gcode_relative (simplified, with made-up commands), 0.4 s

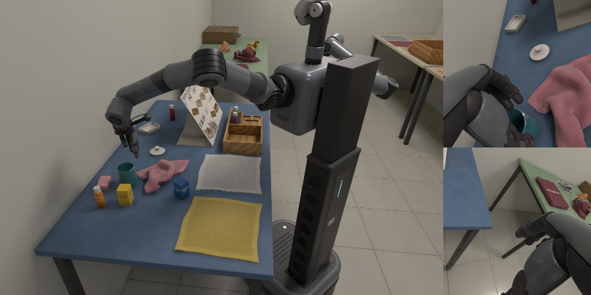R 371 -479 265, 0 0 -100, 100 0 0, 96, tips 17 -13 122, 29 106 123, 6 107 125, -18 107 121. L 372 617 179, -15 -4 -99, -94 30 13, 45, tips 16 -16 123, 26 -77 124, 6 -78 125, -13 -40 66. Base. Camera -599 968 789, 66 -54 -52, -63 -78 -1

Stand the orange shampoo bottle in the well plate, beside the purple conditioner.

T2 G91 G1 X-9.5 Y69.7 Z-9.6 A1.4 B-4.7 C14.1 S45.1
